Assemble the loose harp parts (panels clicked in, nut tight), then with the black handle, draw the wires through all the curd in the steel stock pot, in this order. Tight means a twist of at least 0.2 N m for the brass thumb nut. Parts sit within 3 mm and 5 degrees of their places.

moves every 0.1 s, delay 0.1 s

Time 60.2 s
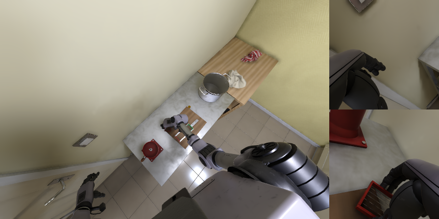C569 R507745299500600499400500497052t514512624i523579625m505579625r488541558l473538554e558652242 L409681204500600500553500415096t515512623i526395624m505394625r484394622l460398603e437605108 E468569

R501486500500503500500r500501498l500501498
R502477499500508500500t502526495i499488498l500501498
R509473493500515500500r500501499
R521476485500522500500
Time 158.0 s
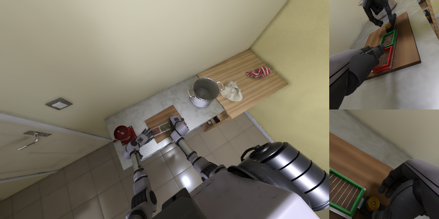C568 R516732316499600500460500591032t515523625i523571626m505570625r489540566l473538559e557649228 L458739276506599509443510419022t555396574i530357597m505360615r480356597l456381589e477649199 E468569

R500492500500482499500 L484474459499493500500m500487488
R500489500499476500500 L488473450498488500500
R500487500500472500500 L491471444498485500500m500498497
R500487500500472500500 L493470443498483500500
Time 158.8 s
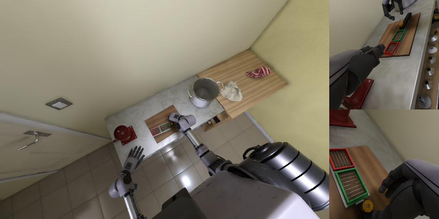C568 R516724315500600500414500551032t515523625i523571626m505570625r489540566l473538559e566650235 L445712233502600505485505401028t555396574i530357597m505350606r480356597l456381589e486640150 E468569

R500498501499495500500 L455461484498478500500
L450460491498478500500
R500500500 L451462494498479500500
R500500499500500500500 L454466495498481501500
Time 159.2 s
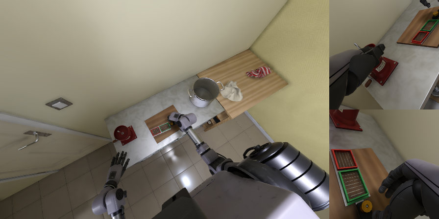C568 R516724315500600499412501548032t515523625i523571626m505570625r489540566l473538559e567650236 L424696229501600503516502401028t555396574i530357597m505350606r480356597l456380589e471635137 E468569

R500500500 L460471495498483501500
L465474496498485501500
L471479496499488501500
L478483497499491501500
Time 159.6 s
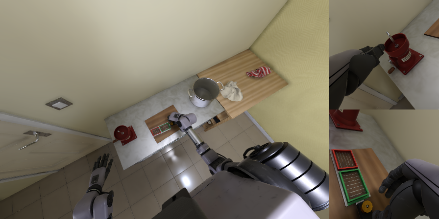C568 R516724316500600499412500548032t515523625i523571626m505570625r489540566l473538559e567650236 L410685227500600501536501407028t555396574i530357597m505350606r480356597l456380589e454629131 E468569

L485489497499493500500
L493495499
hold
hold
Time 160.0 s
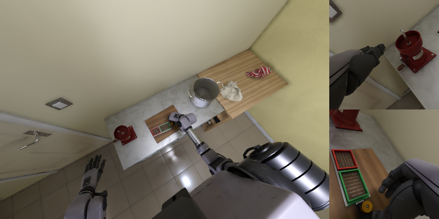C568 R516724316500600499412501548032t515523625i523571626m505570625r489540566l473538559e567650236 L408683227500600500540500408028t555396574i530357597m505350606r480356597l456380589e449627130 E468569

hold
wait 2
R499500501
hold
hold
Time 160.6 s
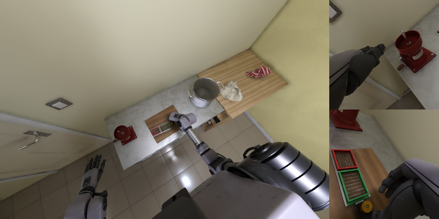C568 R515724316500600499412501548032t515523625i523571626m505570625r489540566l473538559e567650236 L408683227500600500540500408028t555396574i530357597m505350606r480356597l456380589e449627130 E468569

hold
B498500502
B493498511
B485495524
B476493537
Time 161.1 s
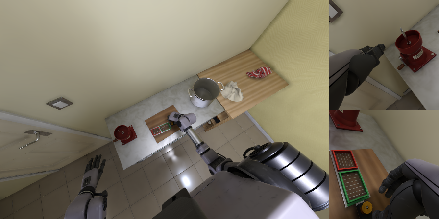C568 R514723314500600500411500546032t515523625i523571626m505570625r489540566l473538559e568650236 L409683222500600500542500409028t555396574i530357597m505350606r480356597l456380589e453627126 E468569

B468490549
B461488559
B456485567
B453484572
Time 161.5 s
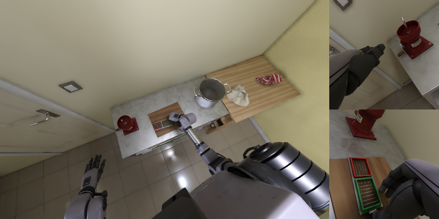C569 R515724307501600499410501543032t515523625i523571626m505570625r489540566l473538559e572650229 L412684212500600500544500410028t555396574i530357597m505350606r480356597l456380589e462627114 E468569

B451483576
B450483578
B450483577
B453484572
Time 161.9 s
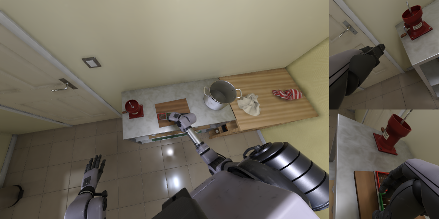C569 R514725307501600499410501543032t515523625i523571626m505570625r489540566l473538559e571651230 L412684212500600500545500411028t555396574i530357597m505350606r480356597l456380589e463628114 E468569

B458486566
B462488559
B468490549
B476493537
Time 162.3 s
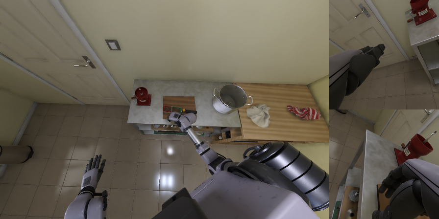C569 R521726309501600499410501543032t515523625i523571626m505570625r489540566l473538559e576653233 L418686215500600500545500410028t555396574i530357597m505350606r480356597l456380589e464629121 E468569

B484495525
B492498512
hold
hold
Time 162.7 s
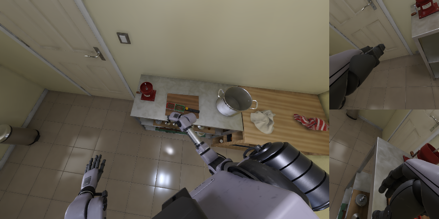C569 R517726310501600499412501548032t515523625i523571626m505570625r489540566l473538559e569652231 L410686220500600500540500408028t555396574i530357597m505350606r480356597l456380589e451629124 E468569

hold
hold
hold
hold
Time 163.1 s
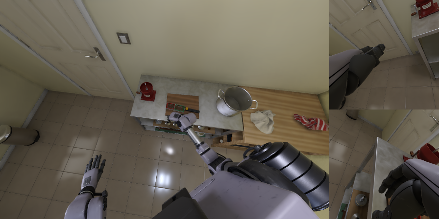C569 R517726311500600499412501548032t515523625i523571626m505570625r489540566l473538559e569652231 L409686221500600500540500408028t555396574i530357597m505350606r480356597l456380589e451629124 E468569

Rt500498500i500503500m500501500
Rt500488502i501514502m500509502r500499510l500499503
Rt500476501i502523501m500522502r500507535l501497521
Rt500471498i502525499m500528501r498533552l497518544
Rt500477497i502520497m500526498r496559541l489554542
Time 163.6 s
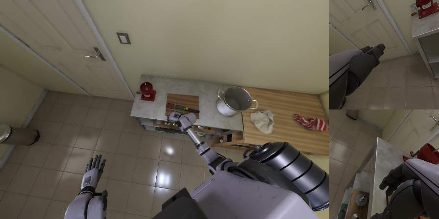C569 R517726311500600499412501548068t515505626i524590627m505586627r489541592l474534575e569652231 L409686221500600500540500408028t555396574i530357597m505350606r480356597l456380589e451629124 E468569

Rm500515498r496552518l488559521
Rr497533502
Rr499515499l497515495
Rt500505501i500499500m500499499r500501499l501497501
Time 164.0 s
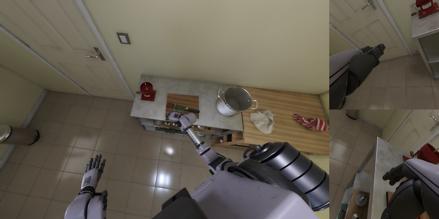C569 R517726311500600499412501548096t515488623i526605624m505606626r484604623l462596606e569652231 L409686221500600500540500408028t555396574i530357597m505350606r480356597l456380589e451629124 E468569

R505500503500503500500t500509502i500496501m500496500r501493499l502490503
R511500506499507501500t500511501i499493501m500493500r501490499l502491503
R520500511498512502500t500511500i499491500m500490500r501490500l501494501
R528500516497517502500t500511500i499490500m500489500r501490500l501494500
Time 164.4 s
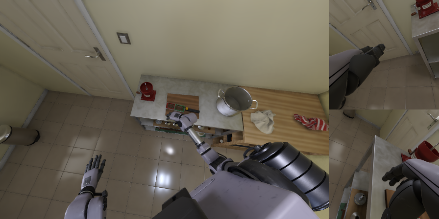C569 R520726312499600498416500553086t515498625i525599626m505600625r485595621l464587609e573652232 L409686221500600500540500408028t555396574i530357597m505350606r480356597l456380589e451629124 E468569

R538500522496523503500t500510500i499491500m500489500r501490500
R545500526496527504500t500510500i499491500m500490500r501490500l501495500
R550500528497530504500t500510500i499490500m500490500r500495500l501496500
R550500528497530505500t500503500i499489500m500490500r500495500
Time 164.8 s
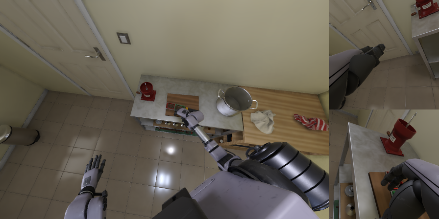C569 R539726323492599494443501582057t515513625i524584625m505585625r486582622l465579609e585650236 L410686221500600500540500408028t555396574i530357597m505350606r480356597l456380589e451629124 E468569

R550500528498531505500t500503500i500495500m500495500r500496500
R550501527499530505500t500501500i500499500m500499500
R548501526499530505500t501514498i500494499m500497499
R546501525500529505500t500501500i500498500m500498500
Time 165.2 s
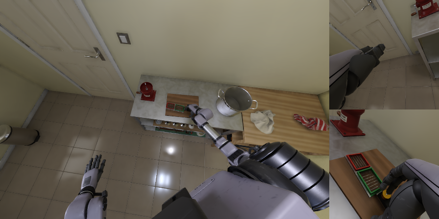C569 R557726334483598496479500598049t515516624i523579625m505580625r486578622l465578609e596646242 L409686221500600500540500408028t555396574i530357597m505350606r480356597l456380589e451629124 E468569

R539505521500525505500
R532511516500522504500
R520516511501517502500t500498500
R509520505501512501500
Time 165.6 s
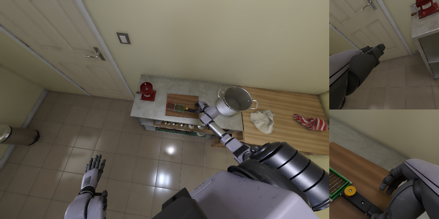C569 R572729342475597503514501599046t515517624i523577625m505578625r486578622l465578609e598646246 L409686221500600500540500408028t555396574i530357597m505350606r480356597l456380589e451629124 E468569

R502518500501507501500
R499512499
R500506500500500500500
hold
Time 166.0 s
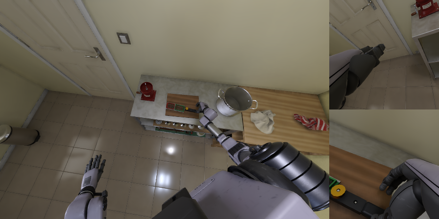C569 R573735343474596506522500597046t515517624i523577625m505578625r486578622l465578609e594647248 L409686221500600500540500408028t555396574i530357597m505350606r480356597l456380589e451629124 E468569

hold
hold
R497502499
R494505498
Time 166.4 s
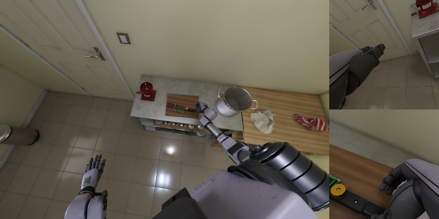C569 R573736343475597506522500598046t515517624i523577625m505578625r486578622l465578609e593647248 L409686221500600500540500408028t555396574i530357597m505350606r480356597l456380589e451629124 E468569

R491510497500501500500
R491514497
R494515499
R498513500
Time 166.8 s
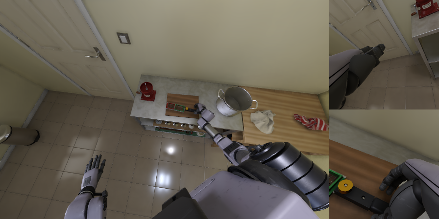C569 R570742342475597506523500597046t515516624i523577625m505578625r486578622l465578609e588649249 L409686221500600500540500408028t555396574i530357597m505350606r480356597l456380589e451629124 E468569

R500508500
R501505500
R500502500
hold
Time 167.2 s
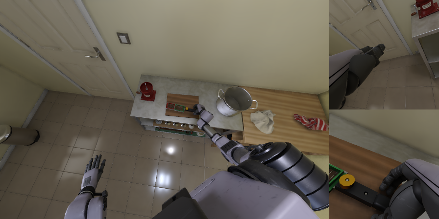C569 R570743342475597506523500597046t515516624i523577625m505578625r486578622l465578609e586649251 L409686221500600500540500408028t555396574i530357597m505350606r480356597l456380589e451629124 E468569

hold
Rt500502500i500498500m500498500r500498500l500498500
Rt500505500i500495500m500495500r500495500l501495500
Rm500495500l501495500
Rt500504500i500495500m500495500r500495500l501495500
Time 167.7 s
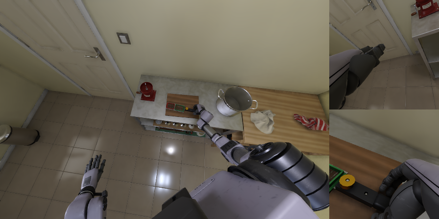C569 R570743342475597506523500597038t515520624i523573625m505573625r487574622l466574609e586649251 L409686221500600500540500408028t555396574i530357597m505350606r480356597l456380589e451629124 E468569

Rt500504500i500495500m500495500r500495500l501495500
Rt500504500i500495500m500495500r500495500l501495500
Rt500504500i500495500m500495500r500495500l501495500
Rt500504500i500495500m500495500r500495500l501495500
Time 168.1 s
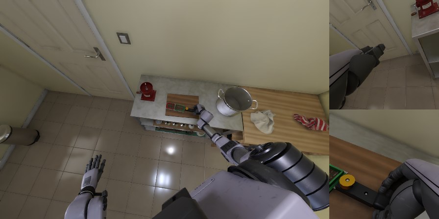C569 R570743342475597506523500597027t515525624i522567625m505567625r487568622l468567609e586649251 L409686221500600500540500408028t555396574i530357597m505350606r480356597l456380589e451629124 E468569

Rt500504500i499495500m500495500r500495500l501495500
Rt500505500i500499500m500495500r500495500l501495500
Rt501511497i500494498m500498499r500495500l501496500
Rt503532488i499484494m500493497r500496499
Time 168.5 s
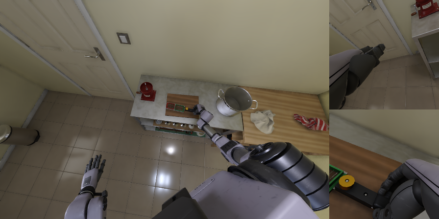C569 R570743342475597506523500597022t515527625i522563625m505564625r488563622l469562609e586649251 L409686221500600500540500408028t555396574i530357597m505350606r480356597l456380589e451629124 E468569

Rt506548474i498475489m500488494r501493497l500497499
Rt507551469i498473487m500486493r501491497l500496499
Rt508551469i498471487m500484493r501492497l500496499
Rl500497499
Rl500497499
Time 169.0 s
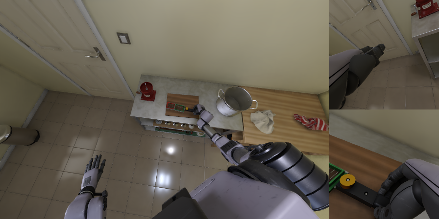C569 R570743342475597506523500597019t515529624i522563625m505563625r488563622l469562609e586649251 L409686221500600500540500408028t555396574i530357597m505350606r480356597l456380589e451629124 E468569

Rl500497500
Rl499498500
hold
Rl500496499
hold
R501500501l500497499
hold
Rl499497500
Rl499498500
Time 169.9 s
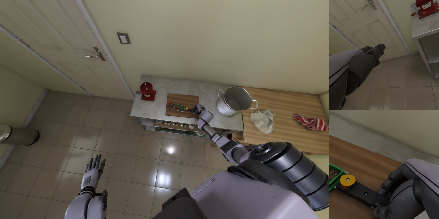C569 R570743342475597506523500597019t515529624i522563625m505563625r488563622l469562609e586649251 L409686221500600500540500408028t555396574i530357597m505350606r480356597l456380589e451629124 E468569

Rl499497500
R500497501500501499500l499496499
R499492501499501497500l499496499
R496484501498500493500l499496499
R494474502497500489500l499497500
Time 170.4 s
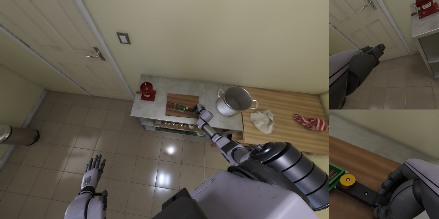C569 R569739342481598504523500597019t515529624i522563625m505563625r488563622l469561609e587649249 L409686221500600500540500408028t555396574i530357597m505350606r480356597l456380589e451629124 E468569

R490465503497500485500l499497500
R485455504496500481500l499497499
R480452505495500479500l499496499
R476452506494500479500l499496499
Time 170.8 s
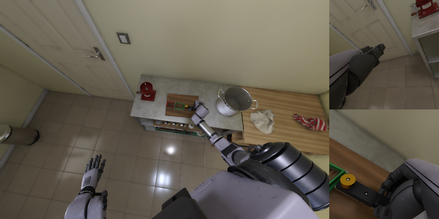C569 R564720343509600498523500597019t515529624i522563625m505563625r488563622l469562609e584650246 L409686221500600500540500408028t555396574i530357597m505350606r480356597l456380589e451629124 E468569

R472454507494500478500l499497500
R468456508495500478500l499497500
R465460509495500478500l499497499
R462462510494500477500l499496499
